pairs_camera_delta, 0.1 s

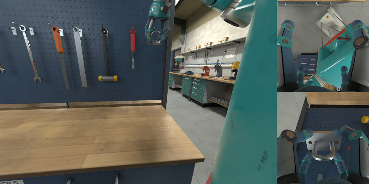R 79 -244 428, -4 75 66, -76 -45 47, 55, tips 0 -33 122, 36 0 123, 0 35 122, -35 0 122. L -138 -285 -4, 0 96 27, 65 -20 74, 126, tips 0 73 123, 73 0 123, 0 -73 123, -73 0 123. Camera 272, 0 -96 -27

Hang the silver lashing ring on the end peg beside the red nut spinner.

R: position x=+4 y=-28 z=+7 rotation rx=+1.5 ry=+0.4 rz=+0.7 grip=-15 thumb thumb_x=+0 thumb_y=+14 thumb_z=-4 index index_x=-24 index_y=+0 index_z=-8 middle middle_x=+0 middle_y=-23 middle_z=-8 ring ring_x=+22 ring_y=+0 ring_z=-8 | L: position x=+0 y=+0 z=+0
